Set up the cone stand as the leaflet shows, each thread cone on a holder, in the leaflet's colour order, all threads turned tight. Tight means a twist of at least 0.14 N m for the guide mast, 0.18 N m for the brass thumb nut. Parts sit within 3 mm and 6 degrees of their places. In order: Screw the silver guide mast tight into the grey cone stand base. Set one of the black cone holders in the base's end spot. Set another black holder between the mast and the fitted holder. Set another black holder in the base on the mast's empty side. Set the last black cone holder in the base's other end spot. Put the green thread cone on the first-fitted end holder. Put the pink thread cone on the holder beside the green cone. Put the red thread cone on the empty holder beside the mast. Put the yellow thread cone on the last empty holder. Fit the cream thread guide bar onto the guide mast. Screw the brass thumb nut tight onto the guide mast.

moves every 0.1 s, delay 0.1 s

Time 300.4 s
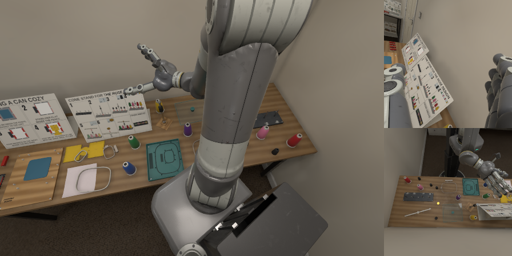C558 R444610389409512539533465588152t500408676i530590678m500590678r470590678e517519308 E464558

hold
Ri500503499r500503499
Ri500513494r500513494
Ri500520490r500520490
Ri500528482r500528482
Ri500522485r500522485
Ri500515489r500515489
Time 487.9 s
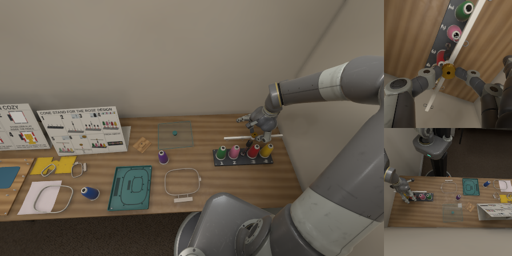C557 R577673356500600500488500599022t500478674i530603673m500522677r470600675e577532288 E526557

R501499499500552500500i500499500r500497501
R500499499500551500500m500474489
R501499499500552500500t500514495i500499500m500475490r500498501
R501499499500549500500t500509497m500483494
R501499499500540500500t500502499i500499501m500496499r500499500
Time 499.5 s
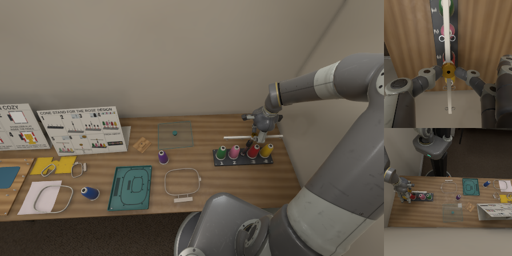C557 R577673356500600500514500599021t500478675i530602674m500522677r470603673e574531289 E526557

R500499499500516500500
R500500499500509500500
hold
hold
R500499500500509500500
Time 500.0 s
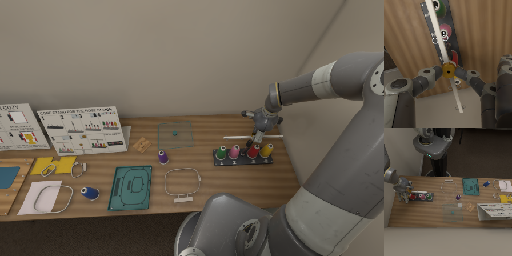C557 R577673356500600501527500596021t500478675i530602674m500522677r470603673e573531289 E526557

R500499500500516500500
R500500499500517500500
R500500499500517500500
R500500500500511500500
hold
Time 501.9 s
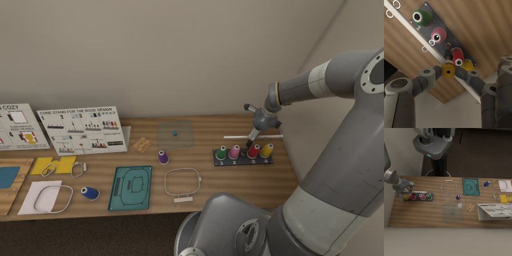C557 R577673356500600500567500574022t500478675i530602674m500523677r470603673e570531290 E526557

R501501500500506500500
R501501500500510500500
R501501500500512500500
R501501500500512500500
hold
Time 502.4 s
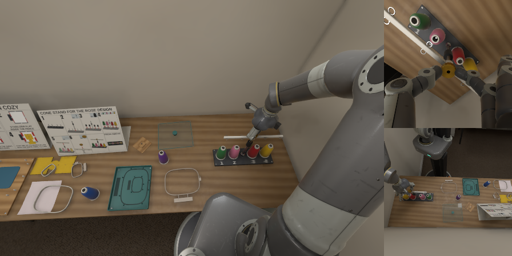C557 R577673356500600500577500564022t500477675i530602674m500523677r470603673e569531290 E526557

R500501500500504500500
hold
hold
Rt500512496i500503498m500480493r500503499
Rt500499500i500501500m500499500r500501500
Rt500498500m500501500
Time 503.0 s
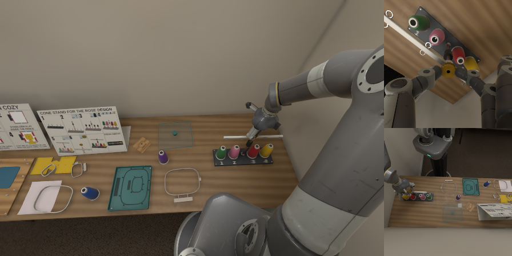C557 R577673356500600500578500563025t500476675i530601675m500524678r470605672e569531290 E526557

Rt500498500m500502500
Rt500497500m500503500
Rt500495500i500507496m500505500r500506496
Rt500493500i500513491m500505500r500508495
Rt500495501i500511492m500503500r500515489
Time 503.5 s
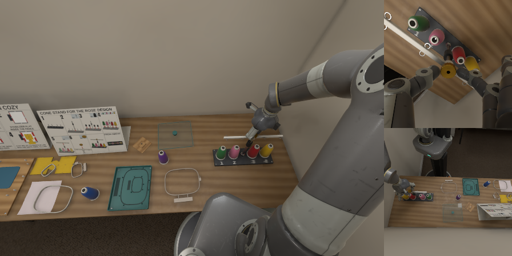C557 R576674356500600500578500562035t500471675i530607671m500529678r470605672e568531290 E526557

Ri500510493r500511492
Ri500511491r500514489
R501500500500495500500i500510492r500513490
R501500500500486500500
R500500500500475500500r500505496
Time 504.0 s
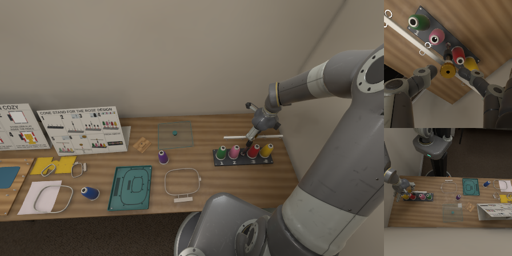C557 R577674356500600500572500570039t500468676i530621660m500530678r470621660e569531290 E526557

R499499500500466500500i500503497r500503497
R500499500500461500500t500505500m500495500
R501500499500460500500
R501501499500464500500t500505500
R500500500500472500500t500505500m500495500
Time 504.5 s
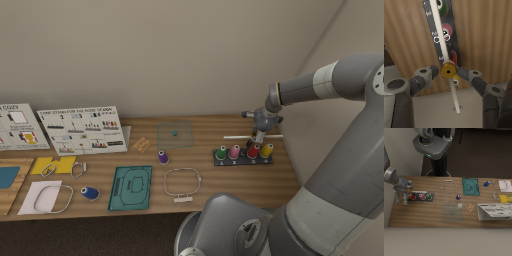C557 R577673356500600500509500600031t500472676i530621660m500526678r470624657e575532289 E526557

R499500500500482500500t500503499i500503497m500495499r500500501
R500500500500492500500t500510496i500500499m500484494r500495504
Rt500517493i500497502m500472488r500493506
Rt500515494i500494505m500476490r500490508
Rt500516494i500494504m500474489r500493505
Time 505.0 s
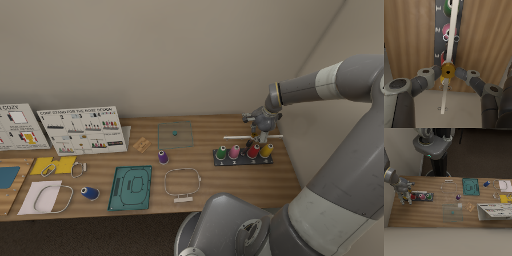C557 R577674356500600500491500600022t500476674i530614666m500522677r470615666e576532288 E526557

R500499499500503500500t500520491i500496503m500467484r500496503
R500499499500507500500t500521491i500496502m500466483r500498501
R500499499500509500500t500523490i500494504m500464482
R500499499500510500500i500496503r500501499
R500499499500508500500i500494504
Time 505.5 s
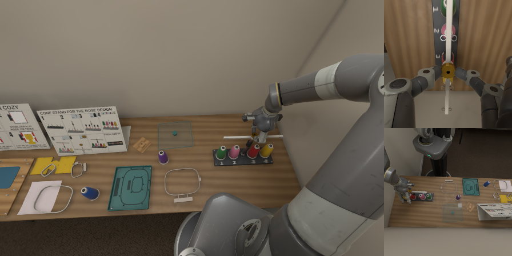C557 R577674356500600501504499600022t500477674i530607671m500522677r470604673e575532289 E526557

Ri500497502m500463482
Ri500501499r500504497
R500499499499502500500i500501499
hold
Ri500497501
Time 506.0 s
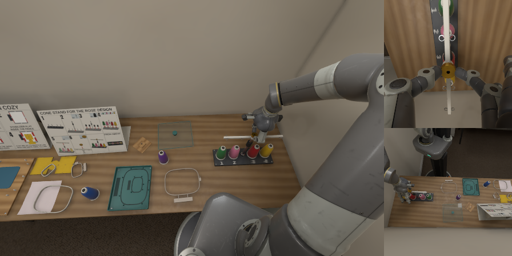C557 R577674356500600500506500600022t500477674i530605672m500522677r470602674e575532289 E526557

Rt500512496i500499501m500480493r500503498
R500498499t500501500i500501500m500499500r500501500
Rt500498500i500502499m500501500
Rt500497500m500502500
R500494500t500496499i500501499m500502499
R500486500t500495500i500506496m500503499r500507496
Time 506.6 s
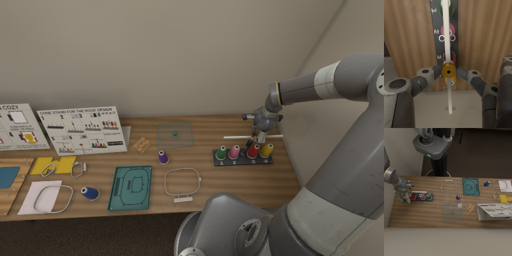C557 R577673356500600500507500600029t500474675i530602674m500526678r470602674e574531288 E526557

R499480498500502501500t500495501i500515490m500504500r500513491
R499477496500505502500t500495501i500513491r500511492
R499480492501508504500i500517487r500510493
R498486489501512506500i500511491r500511491
R498489486501514507500r500510492
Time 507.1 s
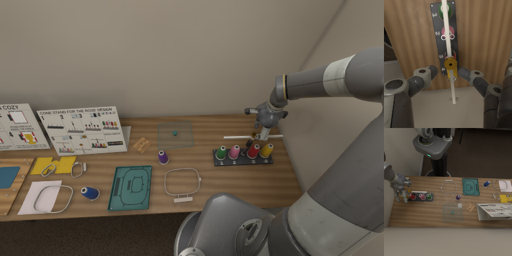C557 R576662353494600502519499598038t500468675i530617664m500530678r470618663e572526279 E526557

R498490485501515508500i500508493
R497490484502516508500i500505496
R497490484503516508500t500499501i500505496r500503497
R497490484503516508500i500504497
R497490484504516507500
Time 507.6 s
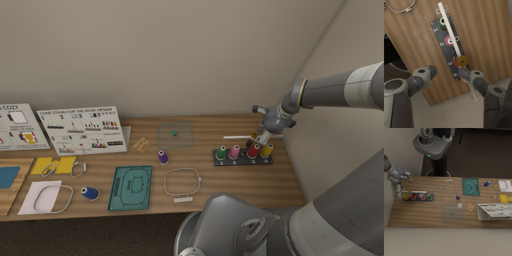C557 R574657345483598509546500589039t500467676i530623659m500530678r470623659e568521267 E526557

R497490484504515507500r500503497
R496491484504514507500
R497493487503512505500
R498495491502509504500
R499497495502505502500
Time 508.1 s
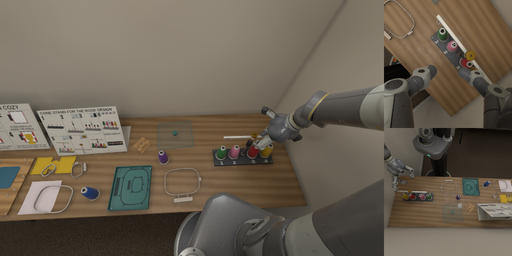C557 R572651337476594523569500573040t500467676i530625657m500530678r470622660e559517257 E526557

hold
hold
hold
hold
hold
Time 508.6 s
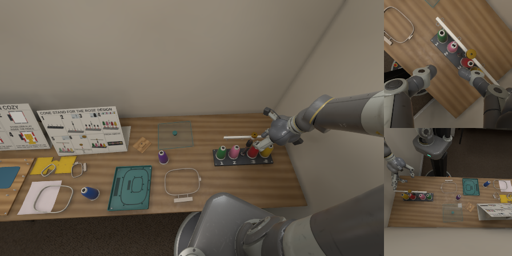C557 R572651337476594524570499572040t500467676i530625657m500530678r470622660e558517256 E526557

hold
hold
hold
hold
hold
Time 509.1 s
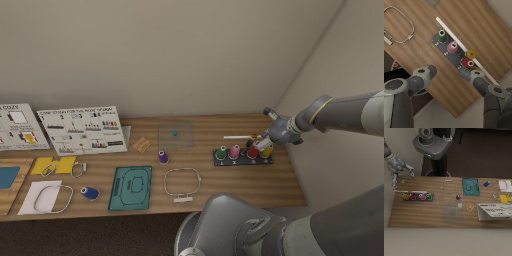C557 R572651337476594524570499572040t500467676i530625657m500530678r470622660e558517256 E526557

hold
hold
hold
hold
hold
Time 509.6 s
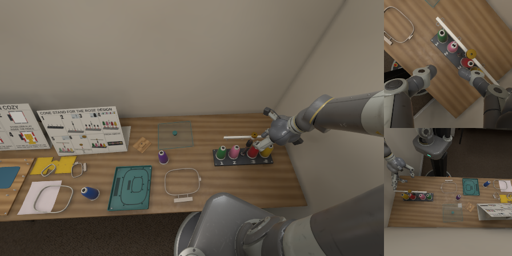C557 R572651337476594524570499572040t500467676i530625657m500530678r470622660e558517256 E526557

done
